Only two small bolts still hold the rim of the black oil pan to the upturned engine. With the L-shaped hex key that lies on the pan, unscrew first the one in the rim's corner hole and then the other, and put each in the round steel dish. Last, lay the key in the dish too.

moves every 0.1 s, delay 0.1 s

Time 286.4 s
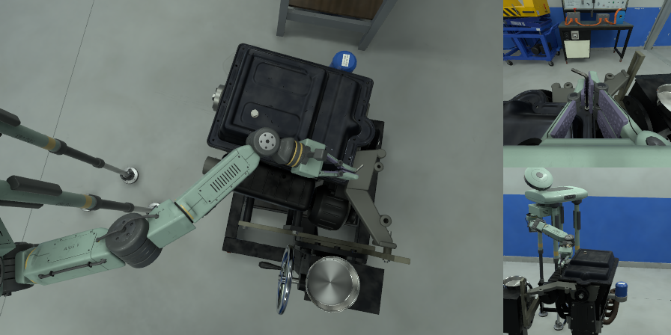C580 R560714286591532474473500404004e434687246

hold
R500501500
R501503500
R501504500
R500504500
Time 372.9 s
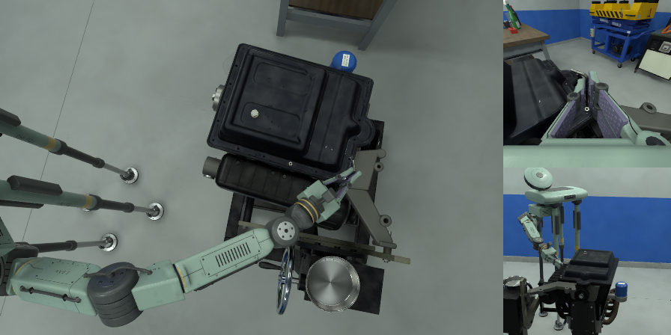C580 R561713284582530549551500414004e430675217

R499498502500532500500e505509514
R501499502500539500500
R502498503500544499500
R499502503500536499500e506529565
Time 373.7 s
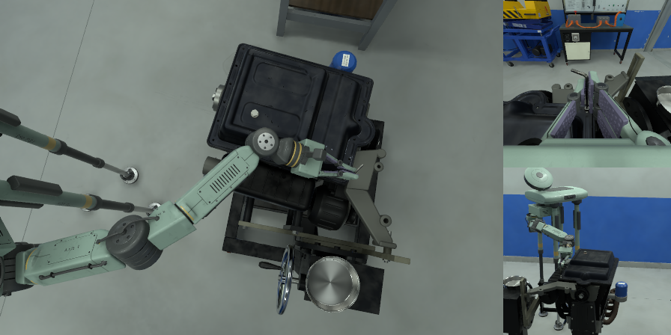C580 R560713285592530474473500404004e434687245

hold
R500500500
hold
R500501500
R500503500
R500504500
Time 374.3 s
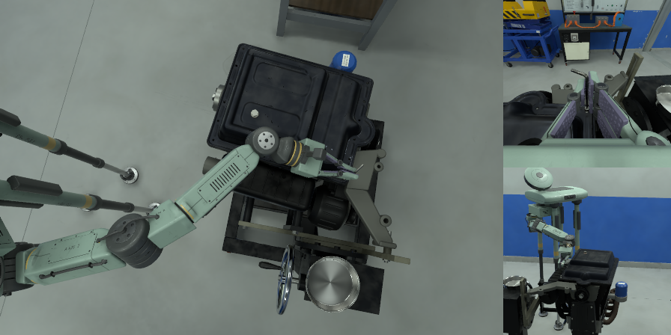C580 R560713285592530474473500404004e434687245

R500504500
R500504500
R500503500
R500502500500498501500
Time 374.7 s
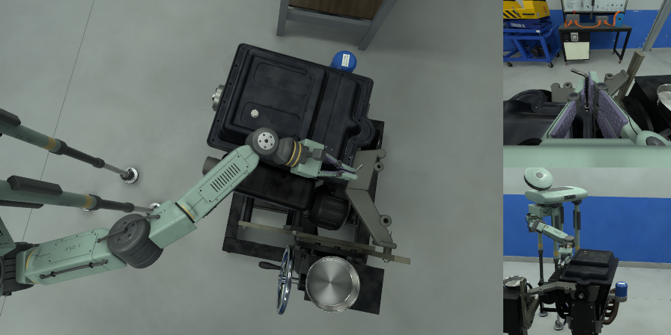C580 R560715286592530474473500404004e434688245

R500501499500494501500
R501500498501487500500
R500500498501479500500e502489449
R500499498500472500500
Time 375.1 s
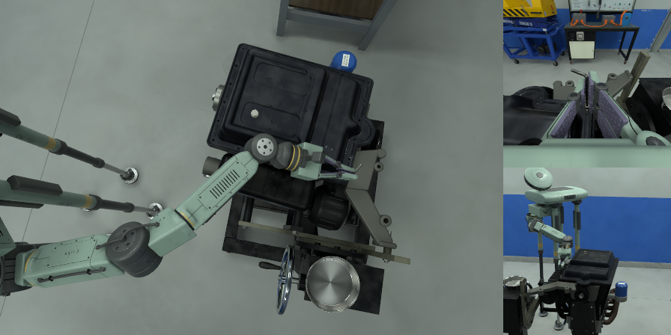C580 R560715285594530486486500401004e434684232

R500499498500468500500
R500499498500468500500
R500500498500471500500e494492471
R500501499500475500500
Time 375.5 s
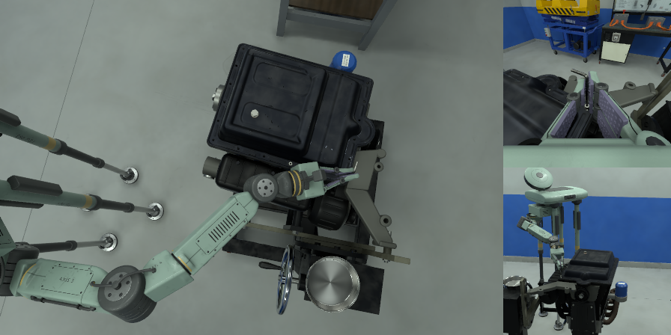C580 R560715284591531527528500404004e432681214

R500502500500478500500
R501499499501481499500e495480525
R502498499501483500500e499494520
R501498499500485500500
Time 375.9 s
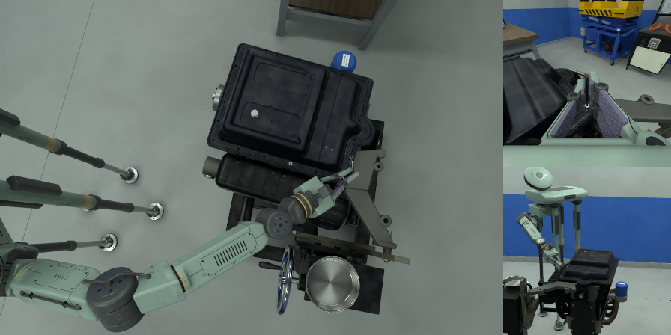C580 R560715284579529554557500418004e430675220

R501499499499485500500
R501500499500486500500
R500497500500491500500
R500493500500499500500e501503496
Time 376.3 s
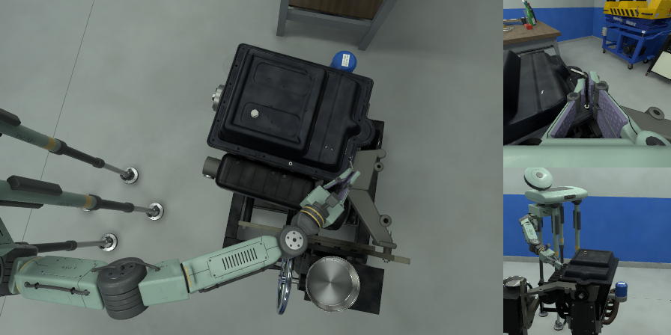C580 R561715283566530569572500431004e433682222

R500492500500510500500e493484492
R500495501500521500500
R499499502500528500500
R498501503499533500500
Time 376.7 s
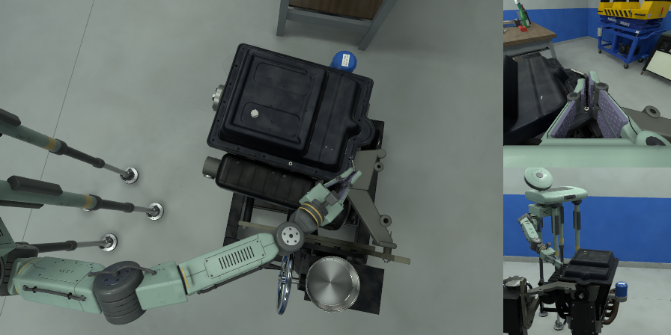C580 R561712284578530555558500419004e430674219

R498501503499535500500e501501508
R499500503500539500500
R500498504500545500500
R499500504500541500500
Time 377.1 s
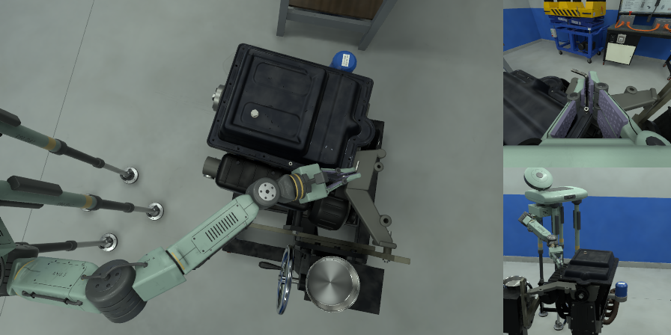C580 R561712285595530508509500400004e432677231

R497503504500528500500e506531553
R499503500499514500500e503524527
R500501499500506500500
hold
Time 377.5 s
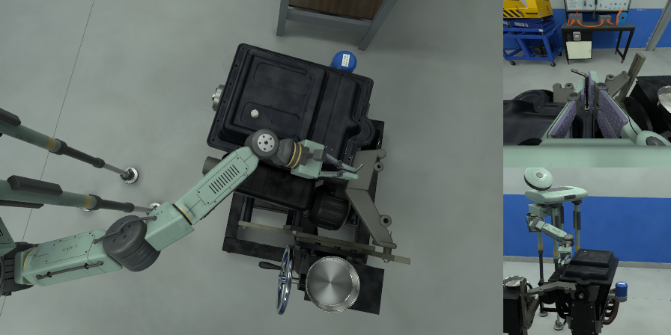C580 R560713285592531474473500404004e433686246

R500500501
hold
R498500500500496500500
R491499499500489500500e502486460
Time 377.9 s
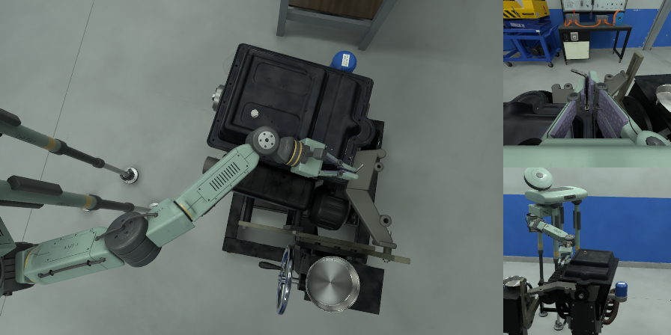C580 R560713286592531474473500404004e433685244

R484497498500480500500e502484435
R479496499500472500500e497486422
R475497502500466500500e494497418
R474497504500463500500e490504425
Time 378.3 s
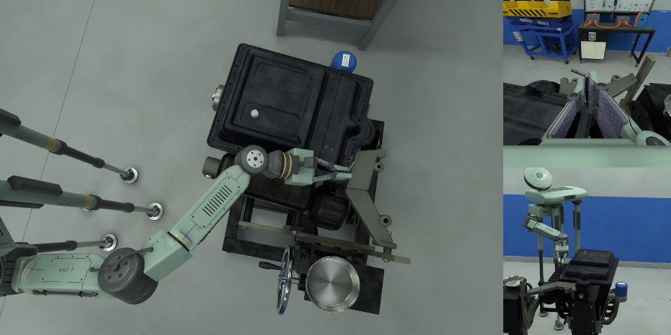C580 R553712286595530504504499400004e432680214

R475498505500462500500e485496443
R475500505500462500500e481481464
R476500506501464500500
R478498504501466499500e485463509
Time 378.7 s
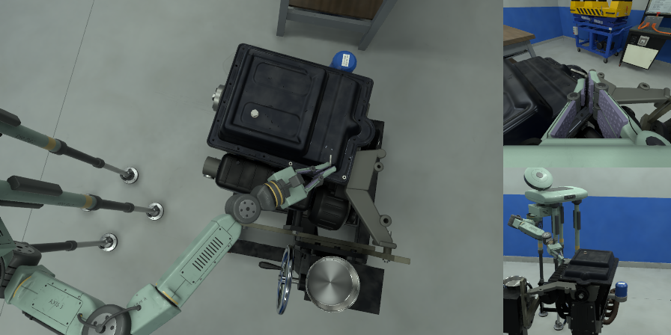C580 R542712288580531552555499416004e425674199

R478496503501468499500e493478512
R475501505499466501500e503498511
R475505506499466501500e511513513
R478506507500470501500
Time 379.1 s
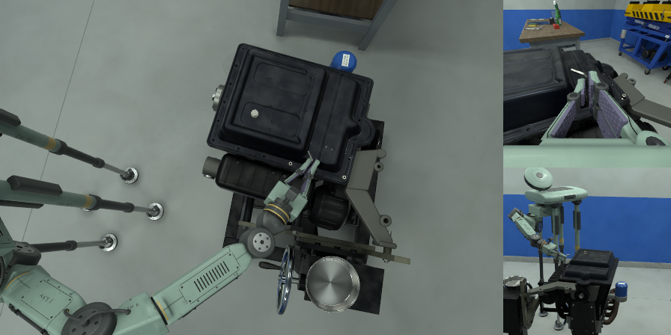C580 R532712290547530583587499451004e425671204

R482507508500476500500
R487506507500483500500
R492504504500490500500
R496502502500495500500
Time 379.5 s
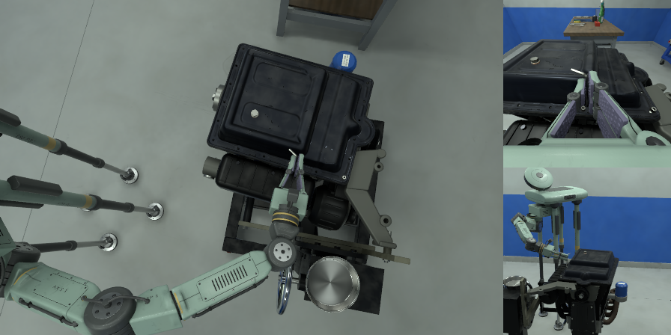C580 R526715293519530593598500480004e430678209

R499501501500498500500
hold
hold
hold
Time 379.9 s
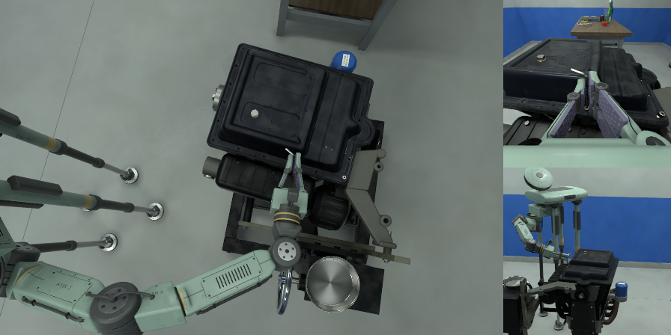C580 R525715294516530594599500483004e431679209

hold
R501500499
R501499499
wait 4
R499501500
R498502500
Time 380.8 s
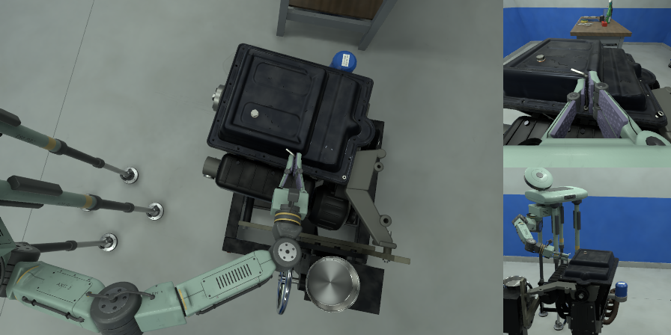C580 R525715293516531594599500483004e430679209

hold
R499502500
R500503500
R500503500
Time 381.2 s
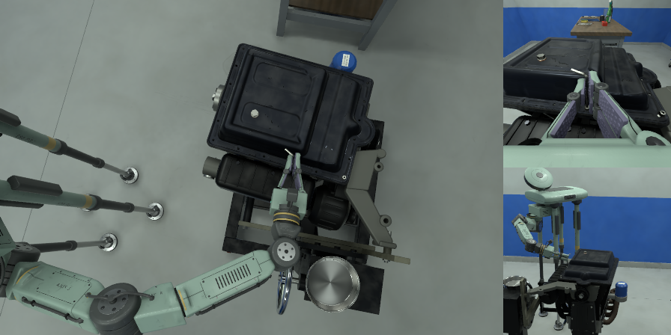C580 R525716293516530594599500483004e430679209

R500502500
R500502500
R500503500
R500503500
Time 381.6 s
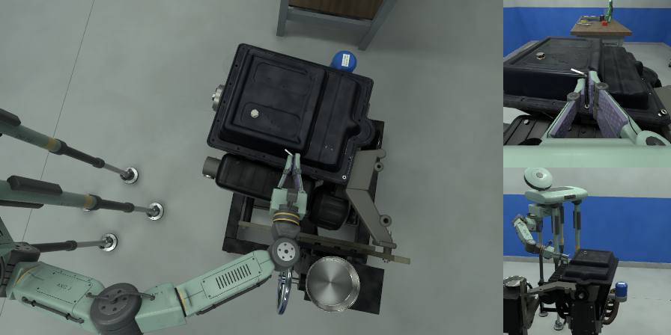C580 R525717293516530594599500483004e431680209

R500502500
R500502500
R500500500
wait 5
R500500500500500500510
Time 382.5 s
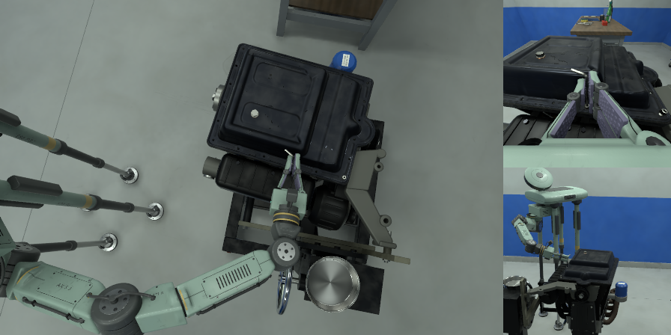C580 R525717293516530594599500483004e431680209

R500500500500500500509
hold
hold
hold
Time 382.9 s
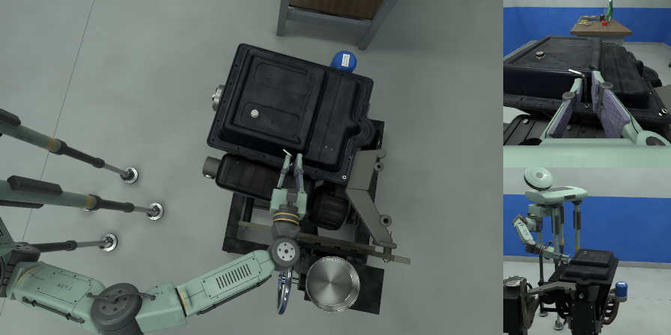C580 R525717293516530594599500483015e431680209

hold
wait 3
R500498494500501500503
R501497488500503500500
R506495481501511500500
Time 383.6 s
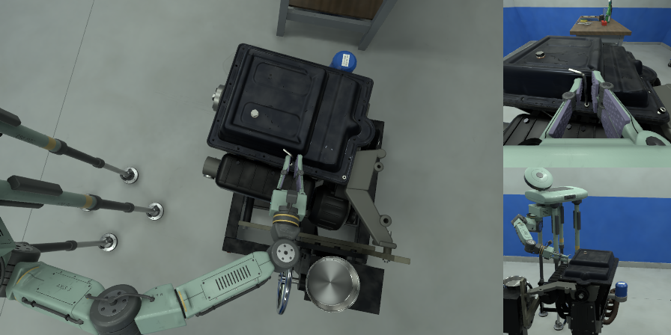C580 R525716291518530594598500481018e430678207

R513497478502519499500e485485471
R521499479501528498500e484489467
R529503483500535498500
R532505490499536498500
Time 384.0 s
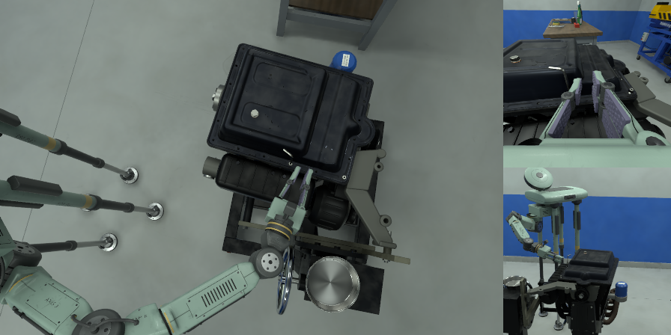C580 R533716282553528580584498445018e423674195

R531508496498534498500
R531509499496533500500
R533509499493530503500
R530507503491523507500e514498542
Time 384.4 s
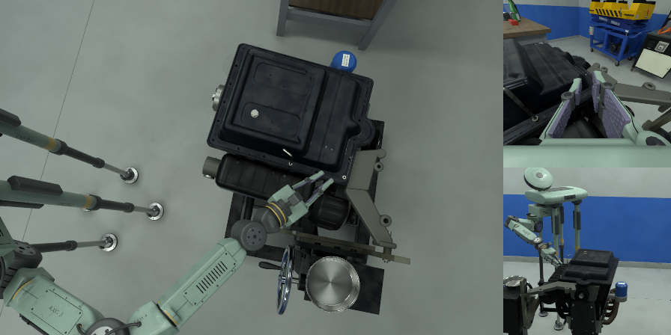C580 R547720281583533546551494414018e427682196

R525505506491515511500e512492548
R521504506491509513500e512500545
R519504508491506514500e513513543
R516507509491503515500
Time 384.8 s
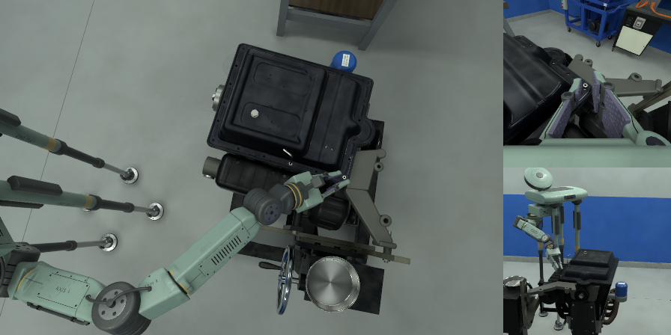C580 R556722283581552527537490408018e433683215

R511508507494501512500
R506506504497499507500
R503503501498499503500
R501501500
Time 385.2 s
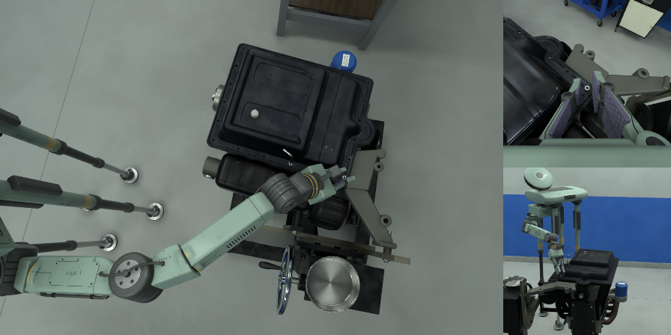C580 R560724285573564524539490408018e436689226

hold
hold
hold
R502502500
R503503500500501499500
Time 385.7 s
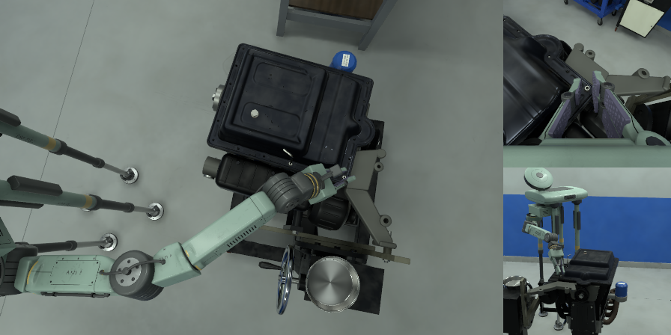C580 R560724285573564524539489408018e436690227

R503504501
R502504501
R502504501
R501504500
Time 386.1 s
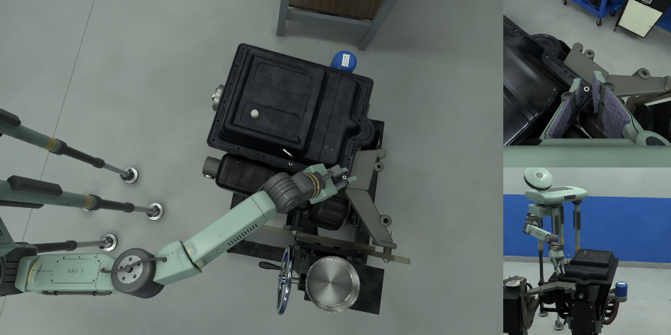C580 R561726285574563523538489408018e436691228

R500503500
R500502500
R500502500
R500503500
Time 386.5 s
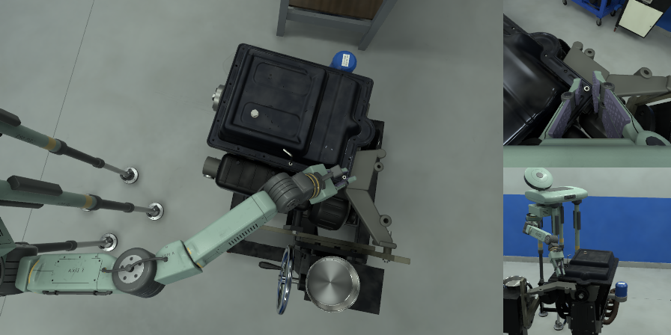C580 R561727285574563523538489408018e436691227

hold
R500501500
hold
hold
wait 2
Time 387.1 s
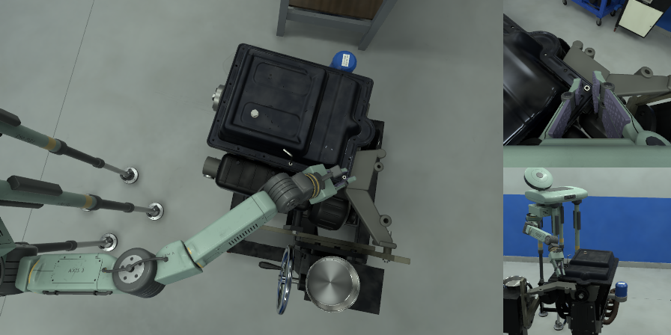C580 R561728285574563523538489408018e436691227

hold
R500500501500500500490
hold
hold
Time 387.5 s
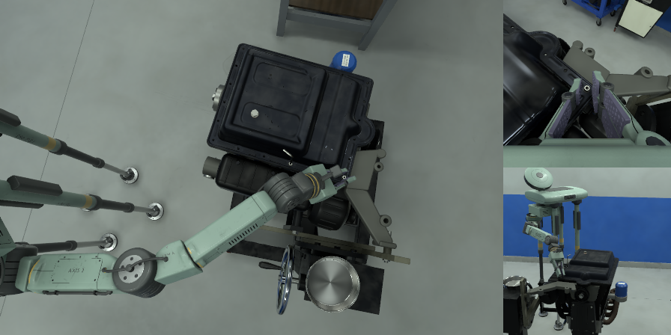C580 R561728285574563523538489408011e436691227

R500500500
hold
R500500500500500500497
hold
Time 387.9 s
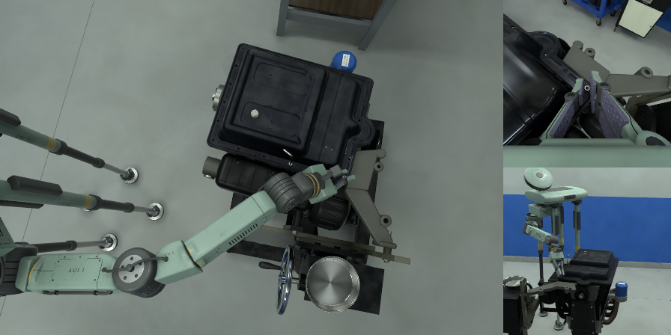C580 R561728285574563523538489408010e436691227

hold
R500499500
hold
R500497500
R500497500
R500496500
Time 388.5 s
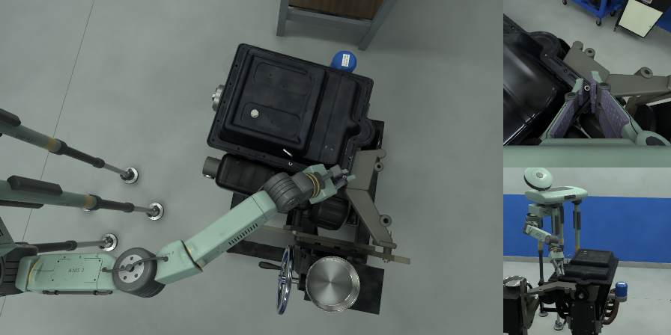C580 R561727285574563523538489408009e436691228

R500497500
R500497500
hold
hold
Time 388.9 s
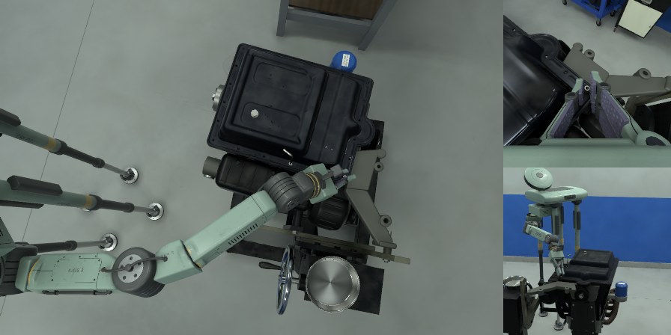C580 R561726285574563523538489408009e436691228

hold
R499493496
R498486491
R498480480501502500500
R499482470501505501500
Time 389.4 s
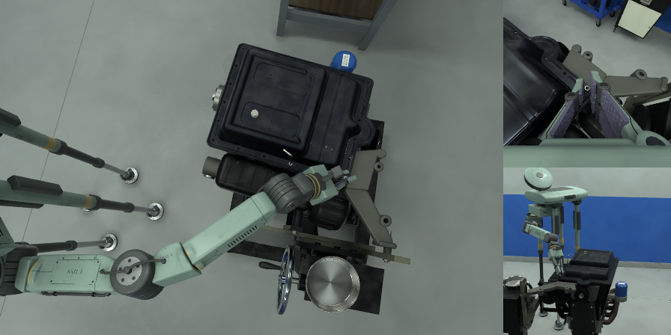C580 R560722283574563523538489408009e435688224

R500486458500507501500
R501490451500509501500
R501495443501510500500
R501499443501510500500
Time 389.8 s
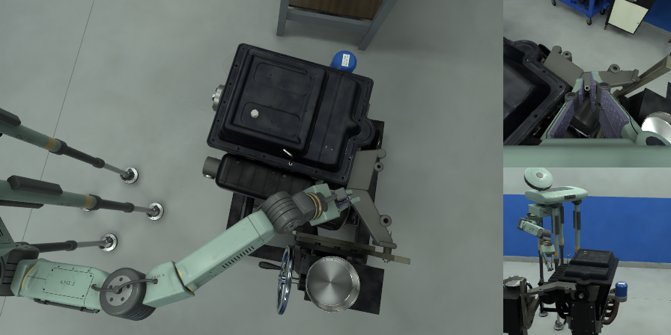C580 R560716264576563515527490404009e432682212

R501502442501511501500
R500503441501511501500
R499506441500510501500
R499508441500510501500
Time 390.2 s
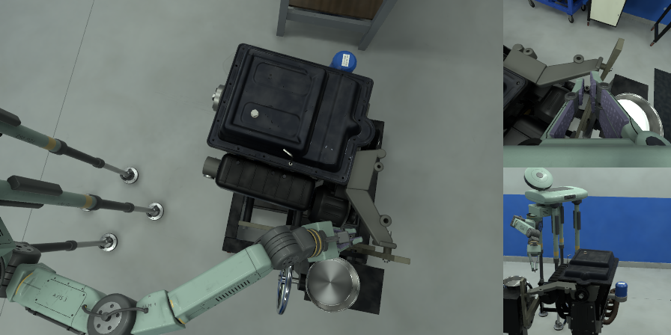C580 R559717238577564504512492401009e428680201

R500511446500509500500
R500516453500507500500
R500524461e495506483
R499529469500502500500e497508485
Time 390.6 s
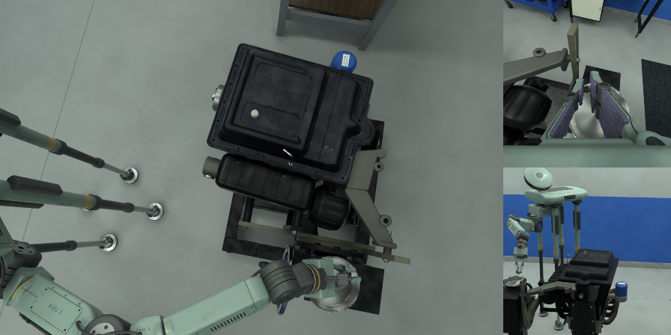C580 R559723216577564495500492400009e425681192

R499530479e498510488
R500527487e500510493
R500520494
R500514499
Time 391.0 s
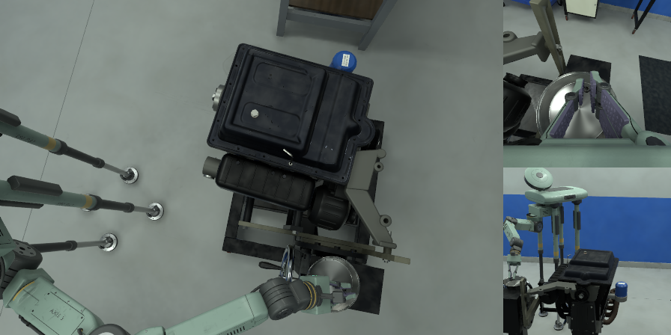C580 R559735208577564494499492400009e425685188

R500507501
hold
hold
hold
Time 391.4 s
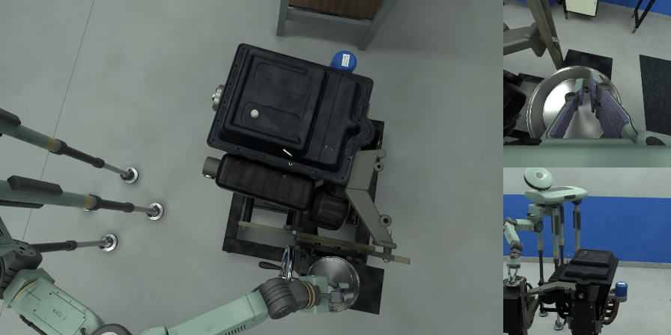C580 R559738208577564494499492400009e425686188

R500501500
R500502500
R500504500
R500505501
R500506501
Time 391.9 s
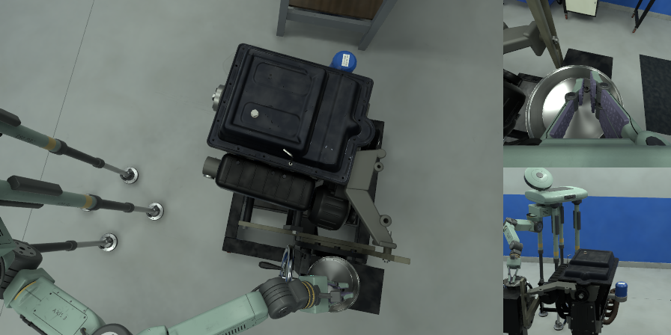C580 R559739208577564494499492400009e425686188

R500505501
R500505500
R500505500
R500505500
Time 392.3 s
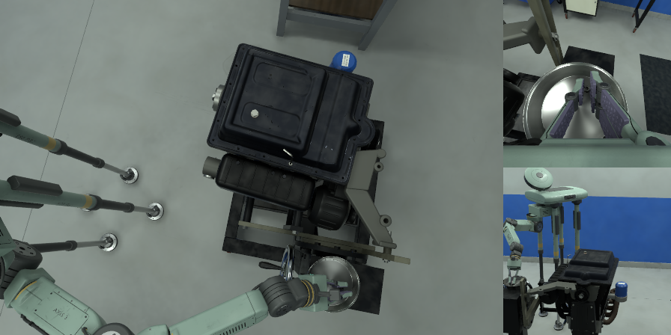C580 R559741209577564494499492400010e426687188

R500506501
R500500500
hold
hold
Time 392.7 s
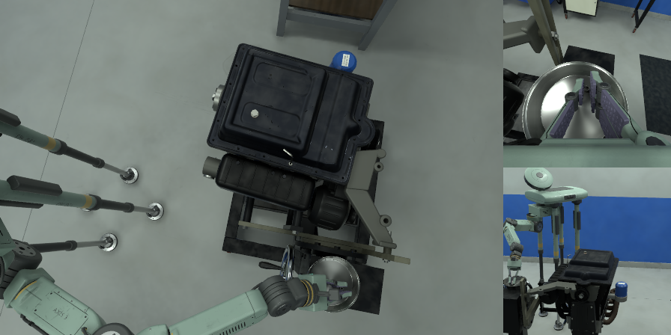C580 R559741209577564494499492400009e426687188

hold
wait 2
R500500500500500500509
hold
hold
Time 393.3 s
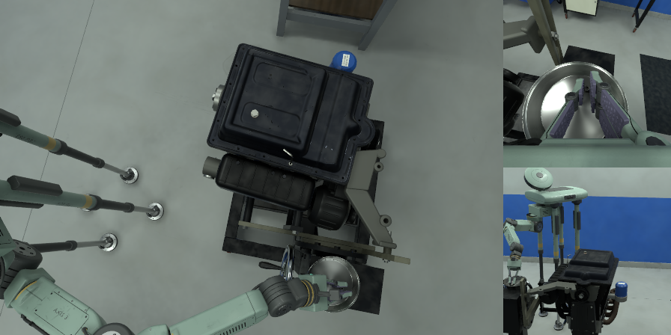C580 R559741209577564494499492400012e426687188

hold
hold
hold
hold
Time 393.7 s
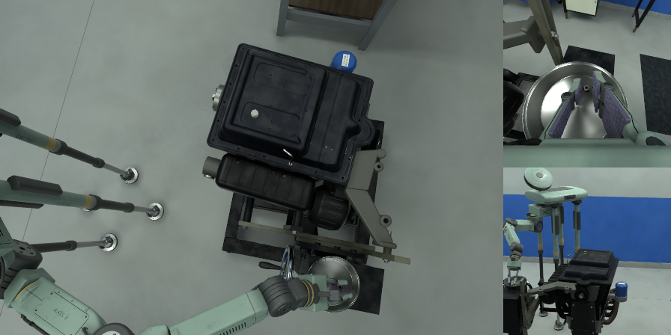C580 R559741209577564494499492400018e426687188

hold
R499496500
R498490500
R496481500
R494474501
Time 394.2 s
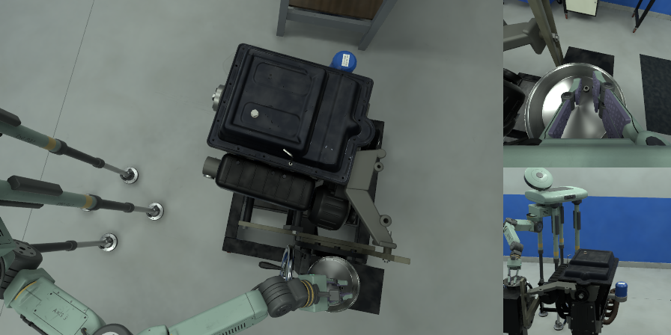C580 R558738209577564494499492400018e425685188

R491466505501497500500
R488465511501494499500e488488487
R482470521502488497500e485494478
R477478533503481496500e484504472
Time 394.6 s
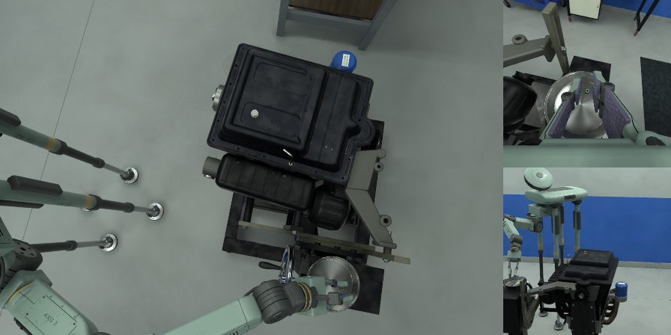C580 R554725212578563499505493400018e419680182

R473483542503476495500e484514469
R470486548504473494500
R470488549505472494500
R470489550505471494500
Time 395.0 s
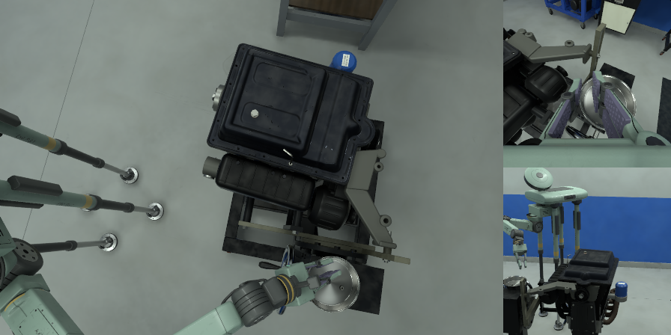C580 R542717231577556530538496408018e413686171

R472494550506471493500
R475500551509470493500
R479506550511470493500
R480511552513470492500
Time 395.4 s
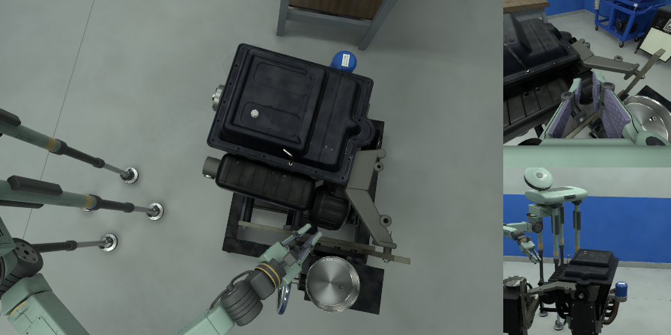C580 R531715252562545564573498431018e416707169

R482513551514471492500
R483513549513472493500
R487513545512476494500
R491512540510482495500
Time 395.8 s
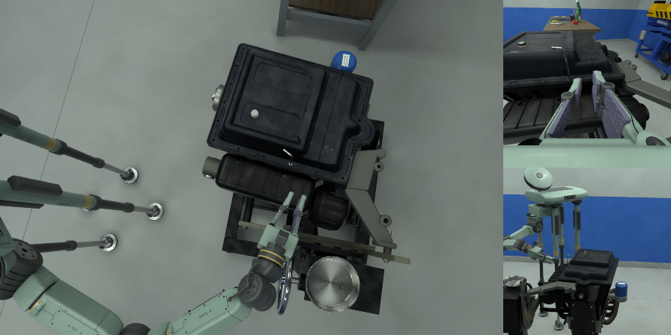C580 R524720273533525591594498466018e425730184

R497511531508489496500
R500510526506494498500
R502509519504498499500
R502506515503499500500
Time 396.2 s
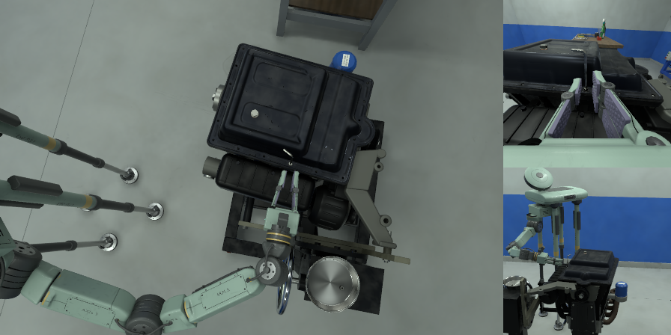C580 R523725286520513597598496480018e428736195

R502503508502500500500
hold
hold
hold
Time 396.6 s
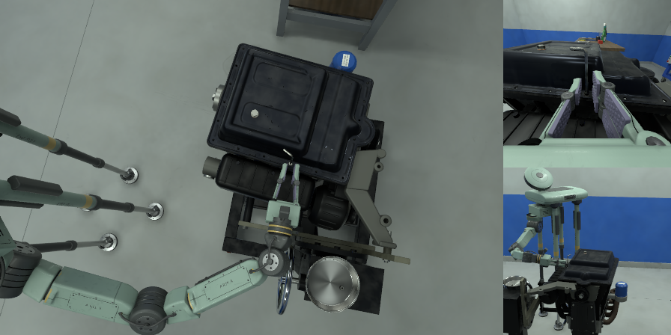C580 R524726289520511597598497480018e429737197

R500501504500500499500
R501502508499499498494
R501502510
R501501509500500500500
